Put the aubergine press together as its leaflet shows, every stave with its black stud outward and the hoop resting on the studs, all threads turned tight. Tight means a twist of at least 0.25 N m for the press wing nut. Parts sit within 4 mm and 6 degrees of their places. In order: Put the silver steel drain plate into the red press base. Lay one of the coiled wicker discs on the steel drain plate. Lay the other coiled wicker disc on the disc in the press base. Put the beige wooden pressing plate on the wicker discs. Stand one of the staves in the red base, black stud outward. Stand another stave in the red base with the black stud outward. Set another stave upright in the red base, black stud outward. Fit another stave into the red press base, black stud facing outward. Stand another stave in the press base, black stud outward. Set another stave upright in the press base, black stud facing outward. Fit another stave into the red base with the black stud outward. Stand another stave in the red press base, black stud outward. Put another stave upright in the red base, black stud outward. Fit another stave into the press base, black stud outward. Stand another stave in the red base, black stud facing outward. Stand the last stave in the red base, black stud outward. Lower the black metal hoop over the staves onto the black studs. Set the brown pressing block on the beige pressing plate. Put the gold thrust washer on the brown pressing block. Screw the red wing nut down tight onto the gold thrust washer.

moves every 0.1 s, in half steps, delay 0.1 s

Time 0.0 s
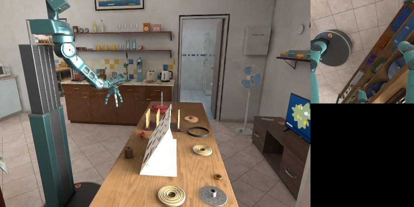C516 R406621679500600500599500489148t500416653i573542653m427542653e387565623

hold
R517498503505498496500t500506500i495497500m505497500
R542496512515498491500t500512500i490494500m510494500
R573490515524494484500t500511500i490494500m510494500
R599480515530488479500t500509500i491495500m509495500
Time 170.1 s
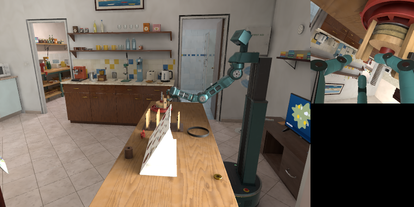C516 R536614729462540583408491462049t500468652i530517653m472516652e605607670

R448446467485504557500
R424470455473510568500
R415492439462518575500
R426508423449524574500
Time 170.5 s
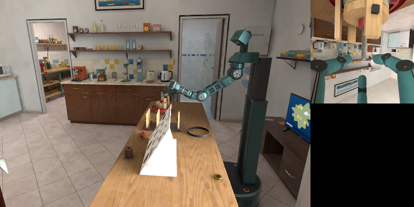C516 R521606720450533580422443475048t500468652i528516652m472516652e598599667

R444518408439528570500
R465526395433532564500
R482528382429536557500
R499526374427540548500
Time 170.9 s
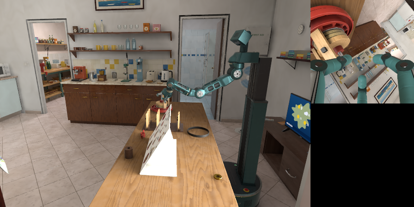C516 R513610701450543575453414517048t500468652i528516652m472516652e595594663

R509522369425542540500
R519518368424542530500
R525512367424542523500
R527508368424542516500
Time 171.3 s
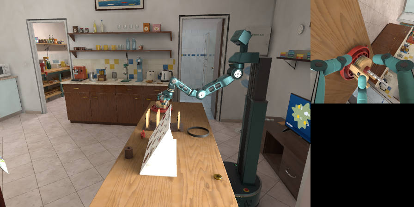C516 R516615669458570557494435575048t500468652i528516652m472516652e597596656

R528504369423542510500
R530500370421542502500
R533496372419542494500
R540492376417540485500
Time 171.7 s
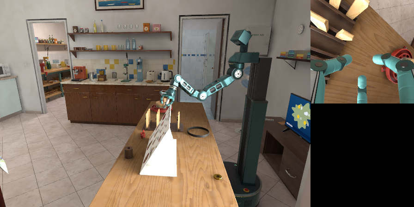C516 R522616644467590528520478596048t500468652i528516652m472516652e598597654

R551490381416538480500
R561490392420534473500
R569496402425528469500
R565502420435522471500
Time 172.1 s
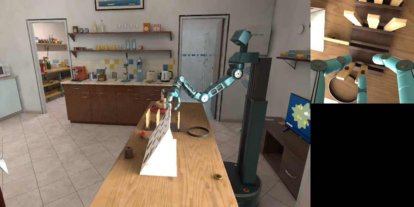C516 R536614616486595472549531582048t500468652i528516652m472516652e604605654

R554508440449516475500
R533506466469510485500
R515504488
hold
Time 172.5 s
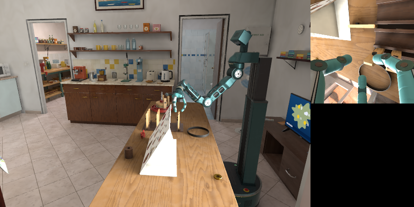C516 R544614606493587450559544568048t500468652i528516652m472516652e610612655

hold
R500522500t500501500i499499500m501500500
R500544500t500505500i496497500m504498500
R500554500
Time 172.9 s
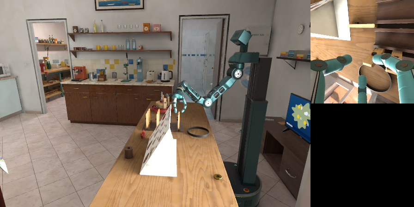C516 R544618606493587451559543568047t500468652i528516652m472516652e611613655

R500548500t500505500i496497500m504498500
R500530500t500505500i496497500m504498500
Rt500505500i496497500m504498500
Rt500505500i496497500m504498500
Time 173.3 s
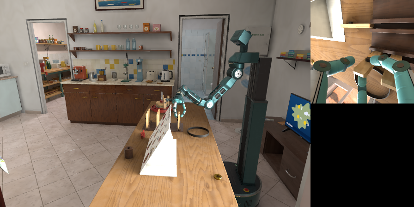C516 R544626606493587451559544568035t500475652i523513653m477513652e614616656

Rt500505500i496497500m504498500
Rt500505500i496497500m504498500
Rt500505500i495497500m504498500
Rt500505500i495497500m504498500
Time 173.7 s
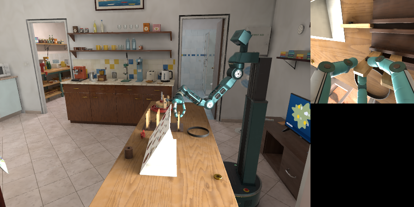C516 R544626606493587451559544568022t500482652i517510653m482510652e614617656

Rt500505500i495497500m504498500
Rt500505500i495497500m504497500
Rt500499500i495497500m500500499
Ri495497499m500500499
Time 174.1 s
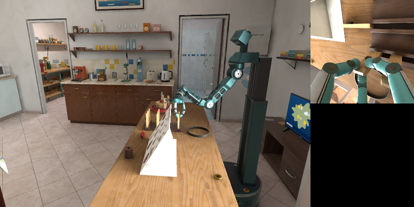C516 R544626606493587451559544568015t500486653i513507653m484509653e614616656

Rt500499499i494497499
R500496500t500506497i492495495m508495496
R500474500t500519490i478487483m524486485
R503448499t500529482i467481469m537479471
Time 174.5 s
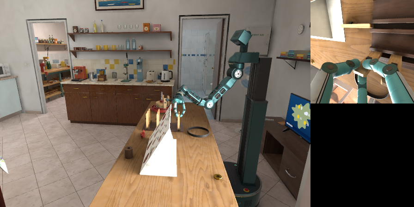C516 R544625606493587451559543568011t500488651i508504652m483510652e614616656

R517436496t500528480i466480465m540477465
R534440495504498500500t500525482i467481467
R553454510511496505500m540477466
R567468528519494512500
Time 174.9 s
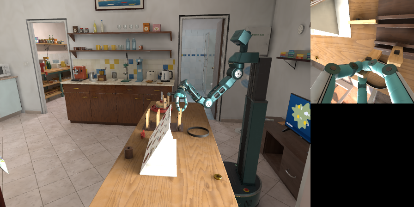C516 R548612606493588453558543570004t500494649i505503650m483510652e611613655

R570488551529492518500
R566504568537492523500
R558526588547490530500
R550540605556488538500
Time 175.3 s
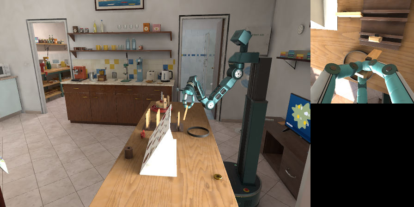C516 R564612621477595477546531583004t500494649i505503650m483510652e618619655

R541552615563486539500
R531558619566484537500
R522560623571478533500
R515558626576474526500
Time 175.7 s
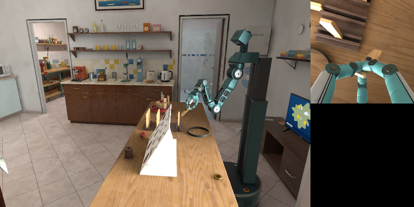C516 R570622643455588511533505594004t500494649i505503650m483510652e631628658

R507552625581470518500
R499544622585464508500
R493538616585460499500
R488532609585458492500
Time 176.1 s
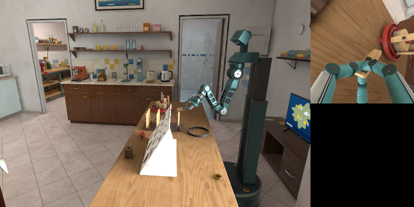C516 R570632673437563546508447584004t500494649i505503650m483510652e652635664

R485524602583456484500
R483516598580456477500
R484508594577454471500
R484502589576454465500
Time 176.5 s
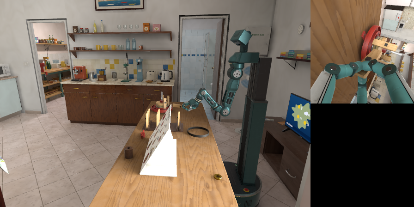C516 R567635692429544554481413546004t500494649i505503650m483510652e655636666

R487494584573454459500
R491486577569456454500
R495478572566458447500
R492470568562460442500
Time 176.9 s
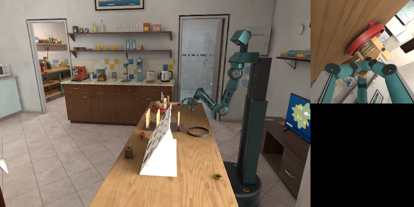C516 R565633709423540550448416487004t500494649i505503650m483510652e652635668

R487462562557462436500
R481456557551464430500
R470452552544468423500
R457450549537472419500
